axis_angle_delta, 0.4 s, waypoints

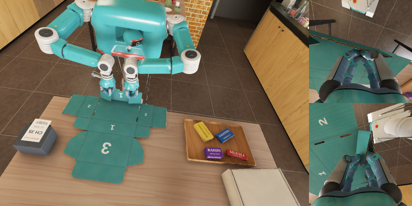R 390 -66 912, -1 -3 -100, -50 87 -2, 1, tips 0 -5 123, 12 0 125, 0 9 124, -8 0 123. L 386 68 914, -1 1 -100, -88 47 1, 5, tips 0 9 124, 9 0 124, 0 -9 123, -9 0 123. Base. Camera 1056 166 1636, -66 5 -75, -8 99 13

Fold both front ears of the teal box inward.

right position: -0.5 1.1 0.0; rotation: 0.41 0.03 0.91 4.0; gripper: 0.0; thumb: 0.0 1.1 -0.6; index: -1.5 0.0 -1.0; middle: 0.0 -1.6 -0.9; ring: 1.3 0.0 -0.7
left position: -0.3 -1.1 0.0; rotation: -0.44 -0.02 -0.90 3.7; gripper: 0.0; thumb: 0.0 -1.1 -0.6; index: -1.4 0.2 -0.8; middle: 0.0 1.4 -0.7; ring: 1.4 0.0 -0.8
base: 0.0 0.0 0.0
